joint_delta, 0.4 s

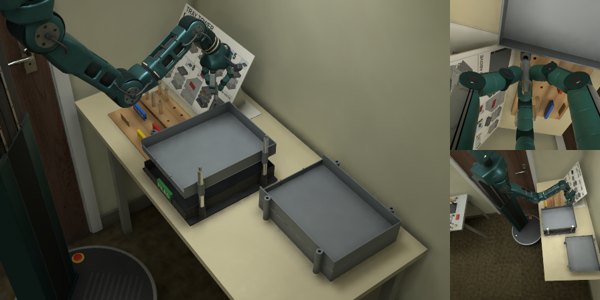R joints -46 30 88 -14 -80 -161, 454 353 221, 0 0 -100, -91 -42 0, 9, tips 0 -12 151, 13 7 152, -11 6 152. Torso joints 783. Base. Camera 634 -1141 1363, -7 73 -68, 99 10 0

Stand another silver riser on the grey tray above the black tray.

R489498488474507526491t500510494i485492491m515492491 B500500500
